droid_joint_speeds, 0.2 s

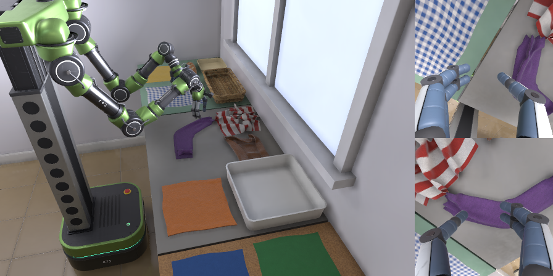R joints -19 26 95 16 -84 149, 626 -16 111, 7 -7 -100, -63 -78 1, 57, tips 0 -38 146, 12 36 147, -12 36 147. L joints 1 16 118 35 -106 130, 549 179 152, 11 5 -99, 43 -90 0, 48, tips 0 33 145, 12 -32 146, -12 -32 147. Torso joints 552. Base. Camera 357 -1368 975, 17 78 -60, 97 -22 -1

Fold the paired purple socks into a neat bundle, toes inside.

[-0.19, 0.47, -1.03, -0.27, 0.50, 0.52, 0.55, 0.000, 0.000, 0.000, 0.000, 0.000, 0.000, 0.000, 0.000, 0.000, 0.00, 0.00, 0.00, 0.00, 0.00, 0.00, 0.62, 0.000, 0.000, 0.000, 0.000, 0.000, 0.000, 0.000, 0.000, 0.000, 0.000, 0.000, 0.000, 0.00]
